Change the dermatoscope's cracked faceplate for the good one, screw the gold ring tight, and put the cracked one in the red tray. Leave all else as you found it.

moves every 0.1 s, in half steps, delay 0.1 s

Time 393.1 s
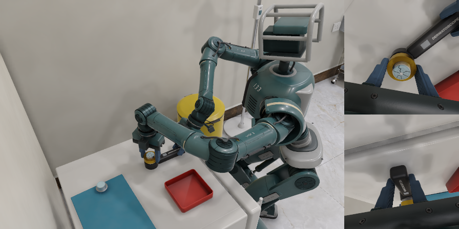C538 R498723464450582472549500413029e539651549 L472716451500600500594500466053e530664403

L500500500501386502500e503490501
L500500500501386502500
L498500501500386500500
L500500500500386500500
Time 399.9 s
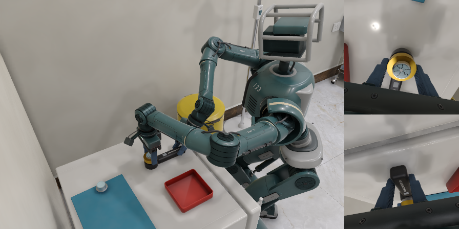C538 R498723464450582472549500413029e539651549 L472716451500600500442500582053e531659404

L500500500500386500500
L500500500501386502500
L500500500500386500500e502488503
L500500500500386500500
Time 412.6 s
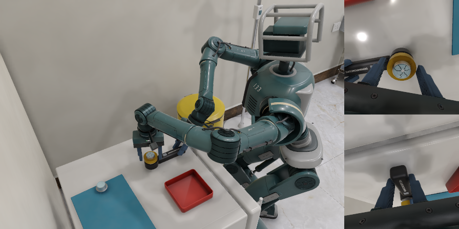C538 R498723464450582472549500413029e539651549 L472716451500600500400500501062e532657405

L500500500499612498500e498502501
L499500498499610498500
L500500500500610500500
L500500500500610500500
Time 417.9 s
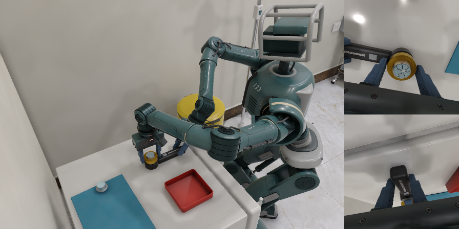C538 R498723464450582472549500413029e539651549 L472716451500600500411500454062e532655406

L500502500500592500500
L500502500500608500500
L500500500500610500500e499504498
L500500500500612500500
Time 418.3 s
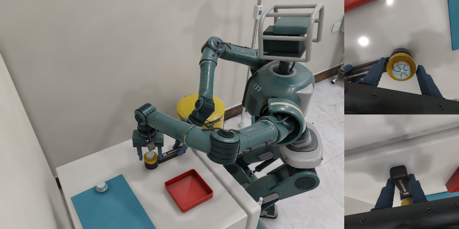C538 R498723464450582472549500413029e539651549 L472716451500600500401500512062e531658405

L500500500500610500500
L502502499500612500500
L500500500500610500500
L500500500500610500500e498502501
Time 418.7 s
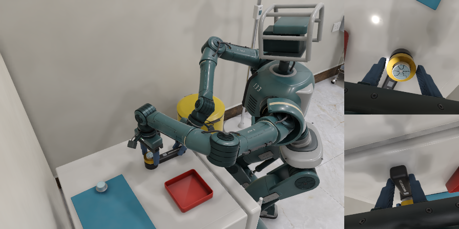C538 R498723464450582472549500413029e539651549 L472716451500600500442500582062e531659404

L500498500500612500500
L500498500500610500500
L500500500500610500500
L499502498498610501500
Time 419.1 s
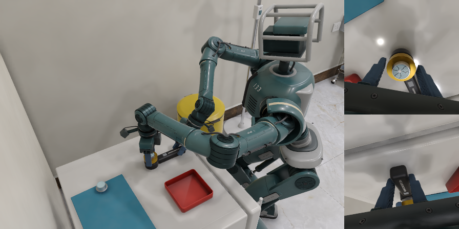C538 R498723464450582472549500413029e539651549 L472716451500600500521500598062e531661404

L500500500500610500500
L500500500499612498500e498502501
L500500500499610498500
L498498501500610500500
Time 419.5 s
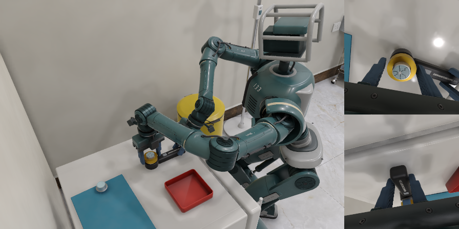C538 R498723464450582472549500413029e539651549 L472716451500600500586500550062e530662404

L500500500500612500500
L500502500500612500500e501506497
L500500500500610500500
L500500500499612498500
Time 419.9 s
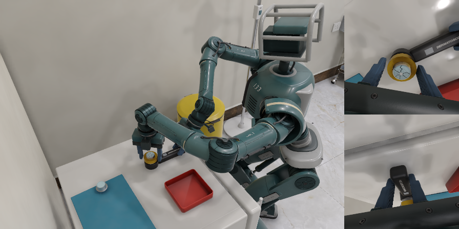C538 R498723464450582472549500413029e539651549 L472716452500600500595500470062e530664403

L500500500499604498480e500502500
L500500500500566500500
hold
hold
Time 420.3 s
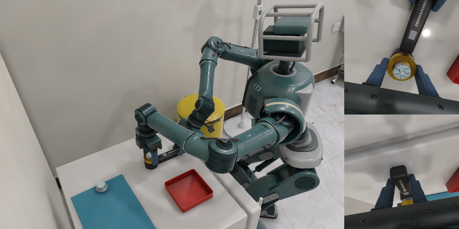C538 R498723464450582472549500413029e539651549 L472716451500600500555500416053e530665403

hold
hold
L500482500
L500462500500502500500
L498448501500506500500
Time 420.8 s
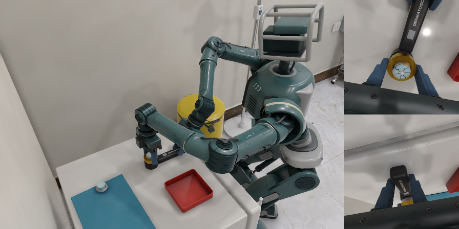C538 R498723464450582472549500413029e539651549 L472715451500600500554500416053e530664403

L493448500500508500500
L477460501500510500500
L459474504500512500500
L447490504499514498500
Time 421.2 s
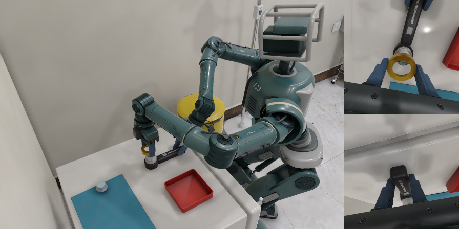C538 R498723464450582472549500413029e539651549 L469705452500600500549500413053e529661406

L442502503500514500500
L432516503500516500500
L427530503498520501500
L449558503498522501500
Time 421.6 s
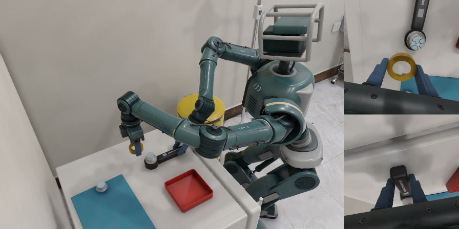C538 R498723464450582472549500413029e539651549 L457705452501600500539500408053e522661416

L477580501499520503500
L494576499501514502500e497528492
L500560500e500518493
L500542500
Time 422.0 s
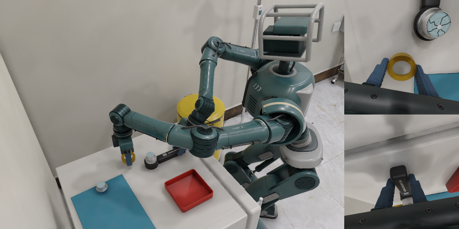C538 R498723464450582472549500413029e539651549 L450719453500600500525500403053e518667421

L500526500
L500510500
hold
hold
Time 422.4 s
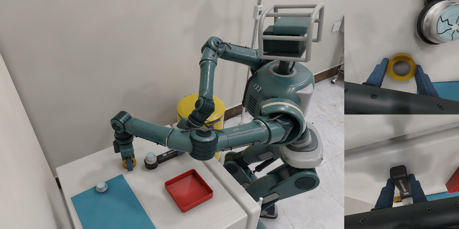C538 R498723464450582472549500413029e539651549 L450725453500600500525500403053e518669420

L500502500500500500511
hold
hold
hold
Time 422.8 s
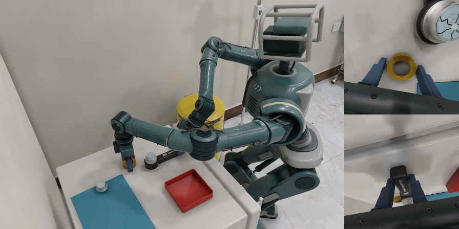C538 R498723464450582472549500413029e539651549 L450725453500600501525501403064e518669420

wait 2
L500490500
L500472500
L500452500
L500438500500502500500
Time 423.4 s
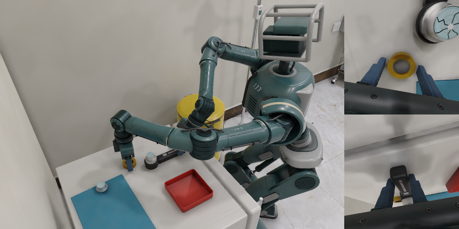C538 R498723464450582472549500413029e539651549 L450723453500600500525500403064e518668421

L504432499500506500484
L514434500500510500500
L531450499500514500500
L551470497500514500500
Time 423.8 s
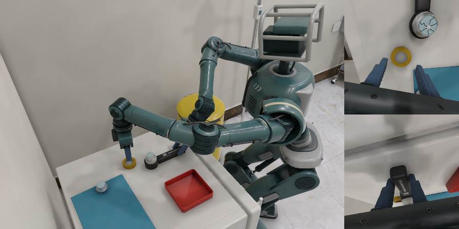C538 R498723464450582472549500413029e539651549 L451709453500600501521501402052e519663421

L566486494500514500500
L573494494500516500500
L565500497499514498500
L549502498499510498500
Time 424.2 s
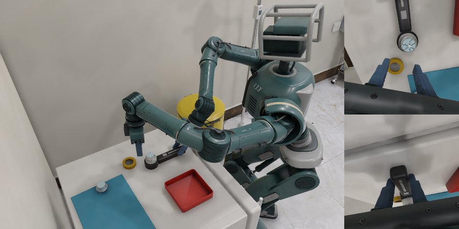C538 R498723464450582472549500413029e539651549 L464704452499600500510500400048e526661409

L531502499500506500500
L514500500
hold
L500500500
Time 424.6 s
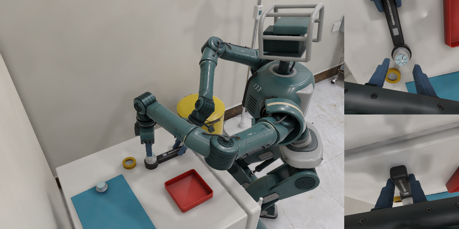C538 R498723464450582472549500413029e539651549 L472705451499600500505500400048e530662404

hold
L500508500e499494503
L500520500
L500530500
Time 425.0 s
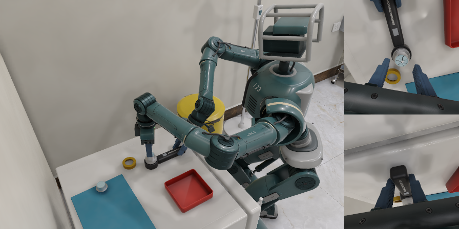C538 R498723464450582472549500413029e539651549 L472706451500600500505500400048e530662404

L501536497
L500530500
L500520500
L500512500
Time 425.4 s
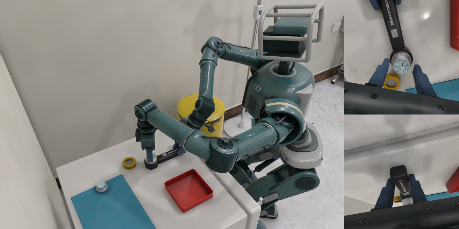C538 R498723464450582472549500413029e539651549 L472712451500600500505500400048e530664403

hold
hold
L500500500500502500477
hold
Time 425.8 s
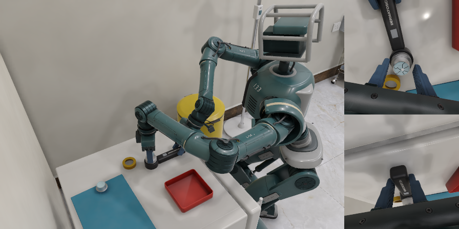C538 R498723464450582472549500413029e539651549 L472713451499600500505500400047e530664403

hold
hold
hold
hold
L500500500500500500492
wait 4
L500482500500498500500
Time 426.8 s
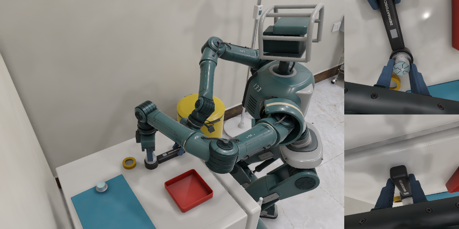C538 R498723464450582472549500413029e539651549 L472713451499600500504500400031e530664403

L499466498500496500500
L494462484500494500500
L490470471499490498500
L486480458502488499500
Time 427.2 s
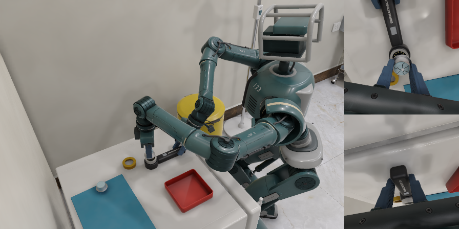C538 R498723464450582472549500413029e539651549 L471707449500600500507500400031e531663404

L486488454500490500500
L485494450500490500500
L481500447500488500500
L479510437500484500500
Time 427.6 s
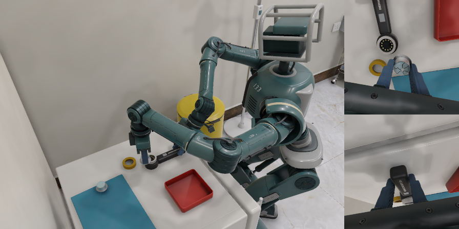C538 R498723464450582472549500413029e539651549 L468705439500600500516500401031e532663402

L477520431498484501500
L484544451498482501500e505514489
L492566477500484500500e502518492
L497564492500490500500e503516493
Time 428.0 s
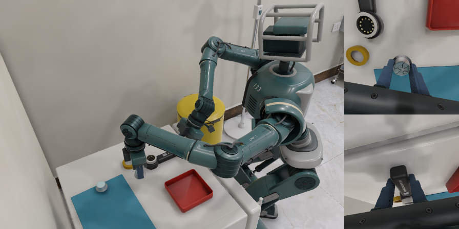C538 R498723464450582472549500413029e539651549 L463712427500600500528500404031e533665400

L499550498
L500530500
L500520500
hold
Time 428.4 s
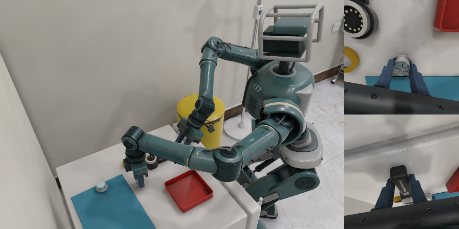C538 R498723464450582472549500413029e539651549 L463721427500600500531500405031e533668399

hold
L500502500
hold
L500502500500500500517
hold
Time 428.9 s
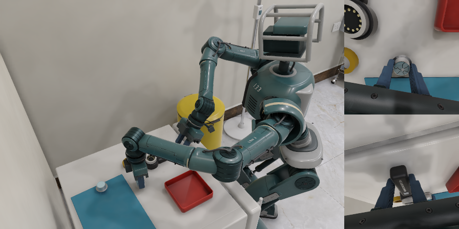C538 R498723464450582472549500413029e539651549 L463722427500600500531500405031e533669399

hold
hold
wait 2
L500496500
L500480500
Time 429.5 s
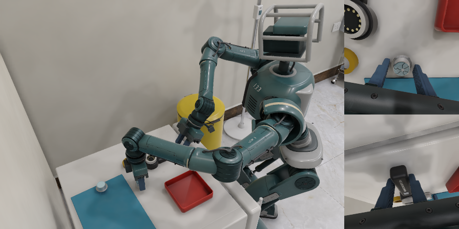C538 R498723464450582472549500413029e539651549 L463722427500600500531500405048e533669399

L497462499498500501504
L487450499497496509500
L471448496494494516500
L449460493492494520500
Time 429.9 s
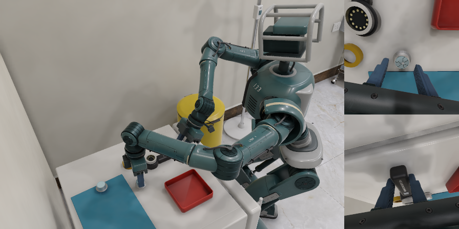C538 R498723464450582472549500413029e539651549 L462715427497600499532500405052e534667399

L432478493493492522500
L420488489491492523500
L415494488490492524500
L411496490488492525500
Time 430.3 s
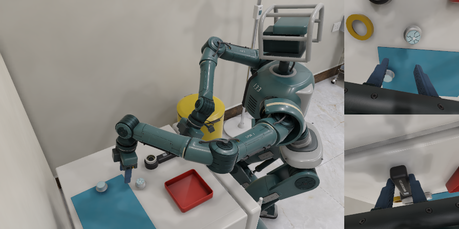C538 R498723464450582472549500413029e539651549 L448709425482598493537500407052e529664404

L415496488488492525500
L430496489490494521500
L454498492493496514500
L476500497496498508500
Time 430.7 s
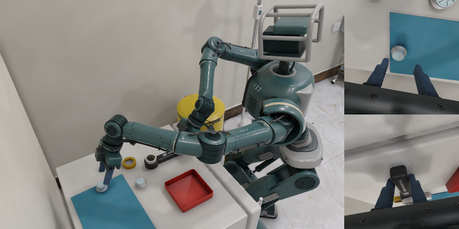C538 R498723464450582472549500413029e539651549 L431708423466593484543500410052e522665414

hold
hold
L502500499
L500502500
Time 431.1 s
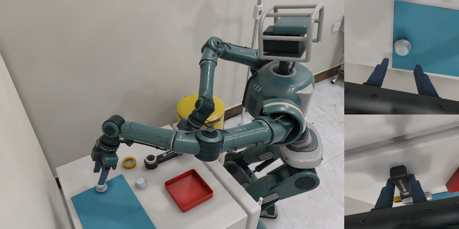C538 R498723464450582472549500413029e539651549 L428708422464591482543500410052e521665416

L498518501
L498536504
L497548502
L497550502
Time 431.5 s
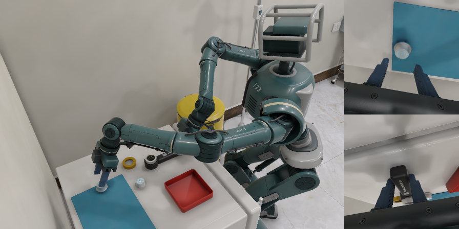C538 R498723464450582472549500413029e539651549 L428712423464591482543500410052e521667415

L498540501
L501524502
L500510500
hold
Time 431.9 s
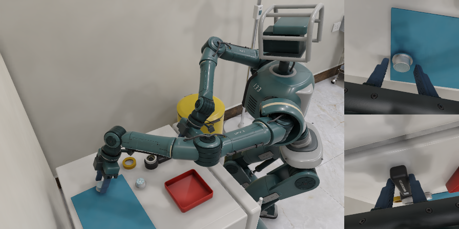C538 R498723464450582472549500413029e539651549 L427720423464591482544500410052e521670415

L500500500
L501500502500500500473
hold
hold
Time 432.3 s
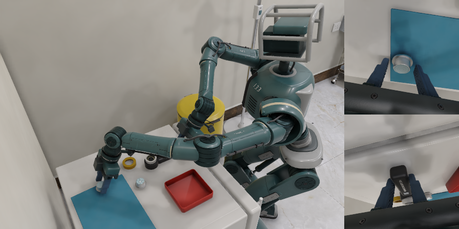C538 R498723464450582472549500413029e539651549 L427721423463591482543500410051e521670415

hold
hold
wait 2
L500500500500500500492
hold
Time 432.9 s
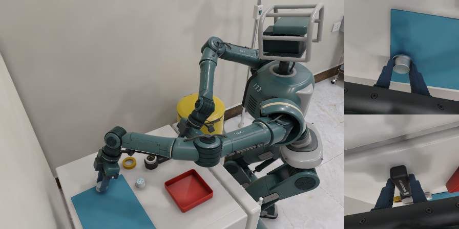C538 R498723464450582472549500413029e539651549 L427721423463591482543500410031e521670415

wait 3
L500480500
L500460500500498500500
L500446500500492500500
L503444501500484500500e495470518
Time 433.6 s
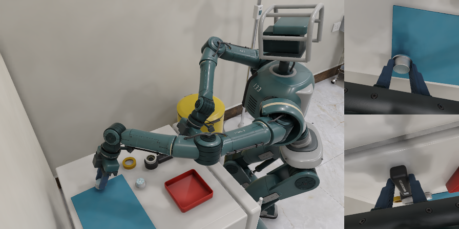C538 R498723464450582472549500413029e539651549 L427715423464591482545500411031e521669415

L514448507500474500500e503466512
L528456517500468500500
L541472525500464500500
L549484530500462500500
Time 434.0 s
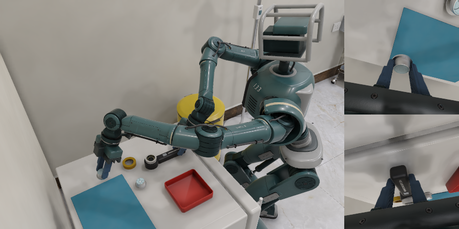C538 R498723464450582472549500413029e539651549 L432705426468591475561500421031e521662417

L554490534500460500500
L560494539500458500500
L574496549500448500500
L588494556502440499500
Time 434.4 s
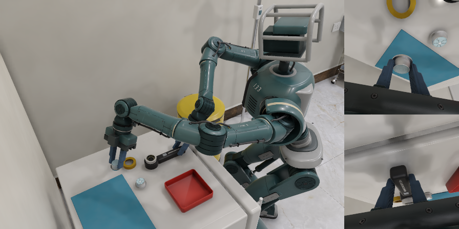C538 R498723464450582472549500413029e539651549 L444703433477591466583500444031e523659416

L591494559502438499500
L584498557500440500500e500478514
L576506552500446500500e500474517
L567514546502452499500e501476516
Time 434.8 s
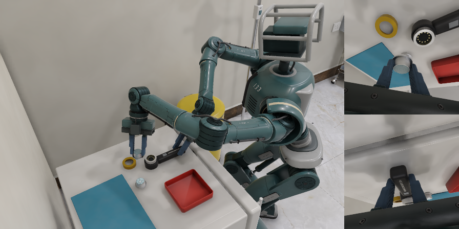C538 R498723464450582472549500413029e539651549 L463702445493591459599501485031e524655417

L545526530502462499500e500484514
L520530515502476499500e497498509
L506520506502488499500
L501508502
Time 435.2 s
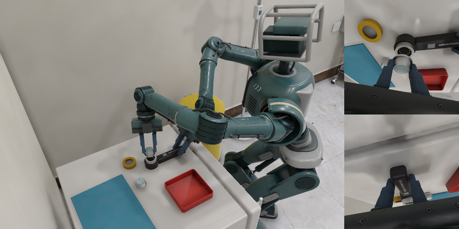C538 R498723464450582472549500413029e539651549 L472707451504591459600500509031e523652420

hold
hold
L500510500
L503520501
L503522501
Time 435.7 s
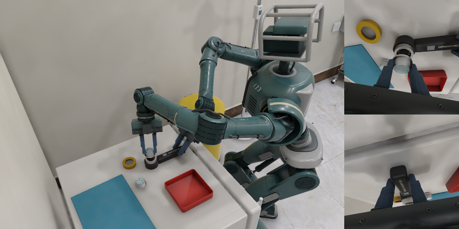C538 R498723464450582472549500413029e539651549 L472708451504591459599500510031e523653420

L500516500
L500514500
L500514500
hold
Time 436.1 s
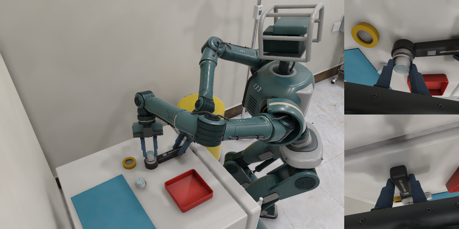C538 R498723464450582472549500413029e539651549 L472712451504591459599500510031e523654420

hold
hold
L500500500500500500517
hold
hold
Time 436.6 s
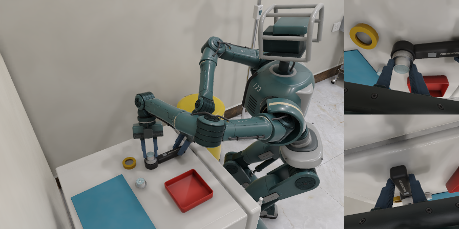C538 R498723464450582472549500413029e539651549 L472713451504591459599500510032e522655420

hold
hold
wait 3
L500490500501496502500
L501472502504492502500
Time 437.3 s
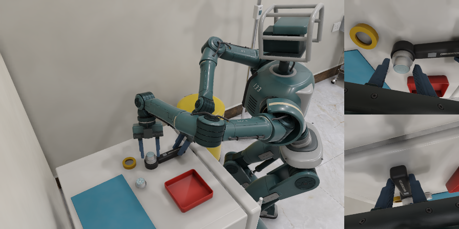C538 R498723464450582472549500413029e539651549 L472713451504591459599500510048e522655420

L494460502511478502522
L478462503519454504500
L460478505526438509500
L448498506525434512500
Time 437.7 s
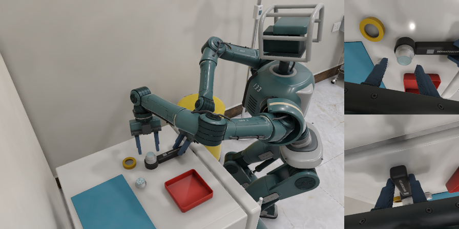C538 R498723464450582472549500413029e539651549 L470706451509594468596500529060e523654420

L440508504524434515500
L436514505522434519500
L442514503519440521500
L451512502513450520500e497504502
